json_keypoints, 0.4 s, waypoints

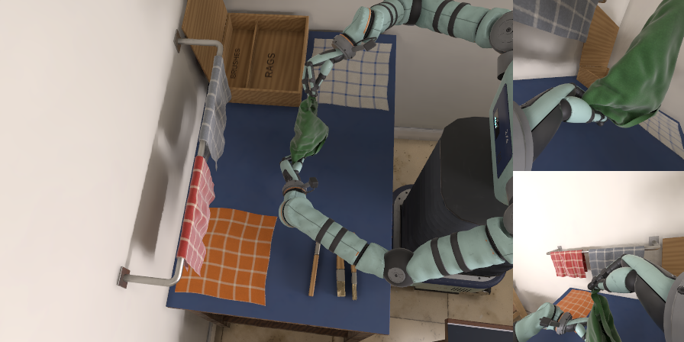R 545 -56 363, 10 85 -51, 98 0 20, 0, tips 12 46 102, 18 38 104, 3 45 108. L 568 0 119, -47 -78 -41, -86 51 1, 0, tips 12 -39 105, 20 -41 105, 3 -35 104. Base. Camera 519 560 1364, 13 -37 -92, -99 -12 -9
{"right": {"points": [532.8, -158.6, 424.7, 534.9, -56.1, 361.5, 554.5, -56.0, 365.4], "thumb": [11.7, 46.1, 102.5], "index": [18.3, 38.1, 104.1], "middle": [3.3, 45.3, 108.2]}, "left": {"points": [623.9, 94.4, 168.0, 559.1, 5.5, 119.0, 576.3, -4.7, 118.8], "thumb": [12.4, -38.5, 104.9], "index": [20.3, -41.4, 105.4], "middle": [3.0, -35.3, 104.1]}, "base": [0.0, 0.0, 0.000]}

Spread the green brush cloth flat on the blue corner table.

{"right": {"points": [535.6, -161.1, 419.7, 537.5, -61.8, 351.7, 557.2, -61.8, 355.2], "thumb": [15.4, 61.5, 94.5], "index": [15.3, 25.7, 97.6], "middle": [4.5, 32.3, 100.4]}, "left": {"points": [608.2, 124.5, 208.6, 554.7, 34.6, 149.0, 573.5, 25.9, 148.9], "thumb": [15.0, -59.1, 96.6], "index": [15.5, -27.2, 99.0], "middle": [4.2, -31.9, 102.1]}, "base": [0.8, -0.7, -0.001]}
